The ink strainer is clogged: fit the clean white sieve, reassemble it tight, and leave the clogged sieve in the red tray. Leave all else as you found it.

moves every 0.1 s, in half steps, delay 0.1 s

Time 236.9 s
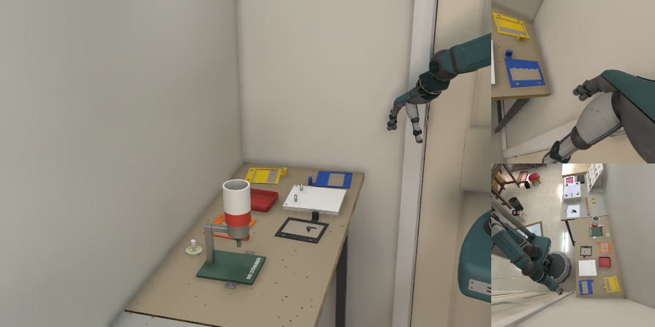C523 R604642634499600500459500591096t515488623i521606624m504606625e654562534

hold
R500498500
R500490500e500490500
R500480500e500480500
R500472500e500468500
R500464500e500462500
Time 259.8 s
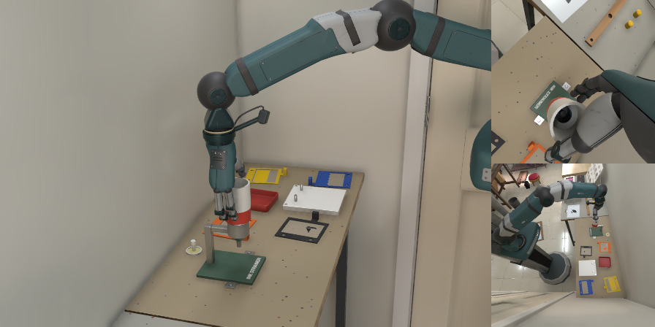C523 R490638538526580554465560428088t515495624i524599625m507598625e568552540

R491500510500618500500
R492500513500618502500
R496500513500620500500
R498500514500620500500
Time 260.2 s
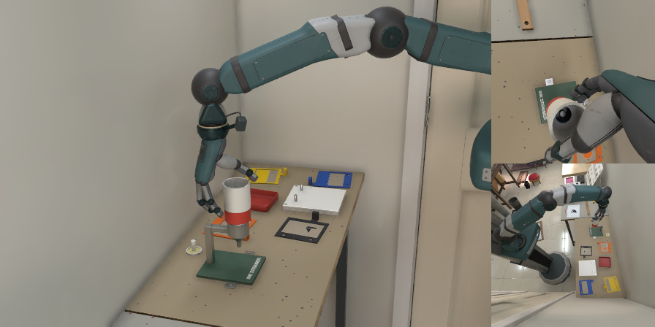C523 R490638539557580521425560472088t515495624i524599625m507598625e567557544

R502500514500618500500
R504498513500618502500
R508498511500616502500
R510500509500614500500
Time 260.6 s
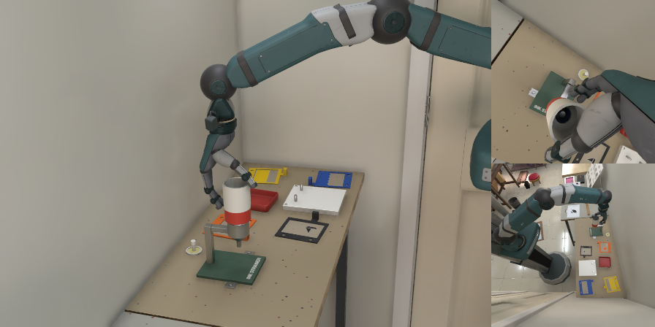C523 R490638540549580464436560547088t515495624i524598625m507598625e569551548

R511500506500614500500
R511500504500612500500
R512500502500610500500
R512500500500610500500
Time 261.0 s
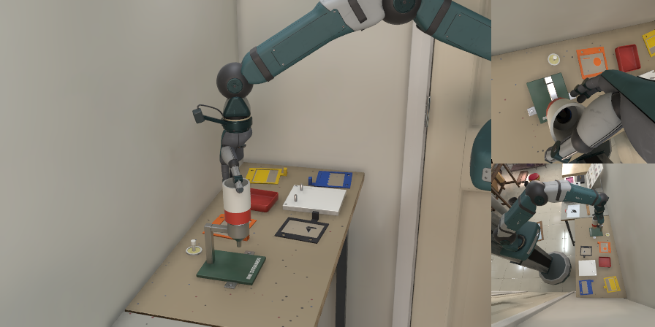C523 R491638540506580440491560579088t515495624i524598625m507598625e573541549

R512500498500608500500t500502500i500499500m500498500
R511500496500602500500t500506501i500497501m500496501
R509502494500594498500t500501500i500499500m500499500
R505502495500572498500t500501500i500498500m500500501
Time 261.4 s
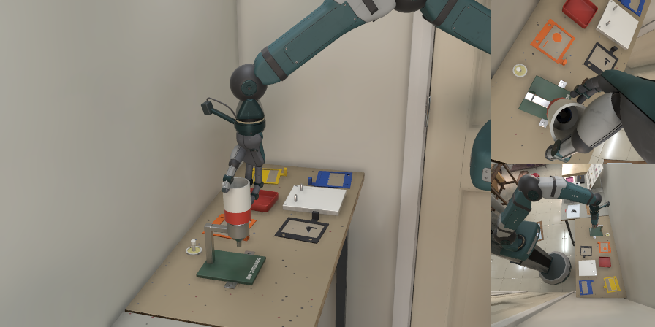C523 R491638540462580453549560563083t515498625i524597626m507595625e577536547

R503502495500546500500t500505500i500496500m500494500
R502502498500522500500t500512500i500489500m500488500
Rt500512500i500489500m500488500
Rt500498500i500490500m500501500
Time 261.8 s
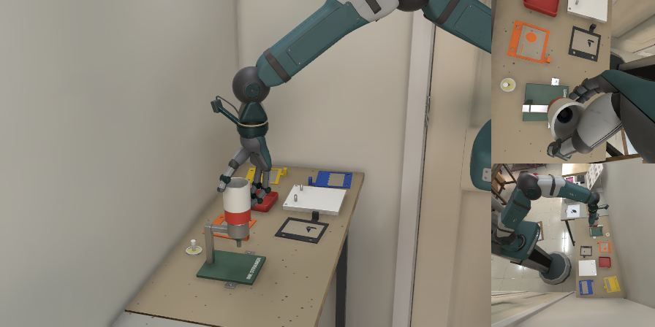C523 R491638540450580466566560545073t515502624i524590626m507590625e577535545

R500500502t500505501i500501500m500498500
Rt501512500i499500500m500496499
R500498500500498500500t501518500i499499500m500493499
R500500502500486500500t501516500i499496500
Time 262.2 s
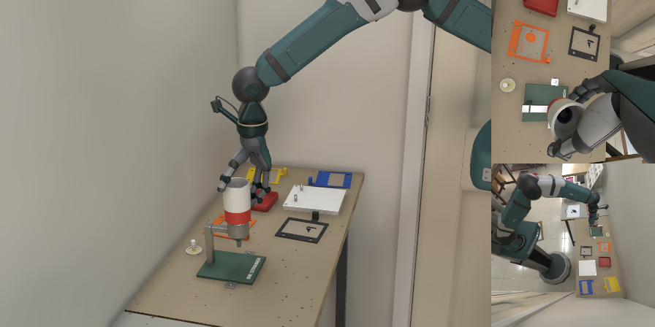C523 R491638540451580466566560546073t515502624i524590626m507590625e577535545

R499500504500468500500t500514500
R497500507500442502500
R493502509500418502500
R491502508500400500500
